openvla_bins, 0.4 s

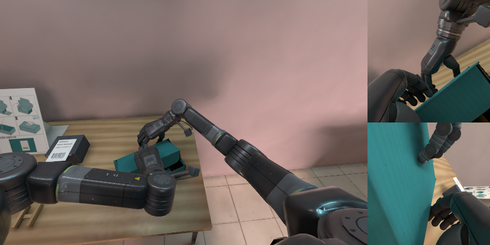R -149 101 705, -33 66 68, -82 16 -55, 50, tips 15 14 124, 21 80 125, 4 79 126, -13 80 121, -28 82 109. L -111 143 570, -17 39 90, 35 88 -32, 58, tips 15 -9 124, 22 -82 125, 4 -83 125, -12 -83 122, -27 -85 109. Base. Camera 612, 1 -73 -68

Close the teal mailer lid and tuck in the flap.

128 128 128 128 128 128 135 128 128 128 128 128 128 128 128 128 128 128 128 128 128 128 128 128 128 128 128 128 112 128 127 128 128 128 128 128 128 128 128 128 128 128 128 128 128 128 128
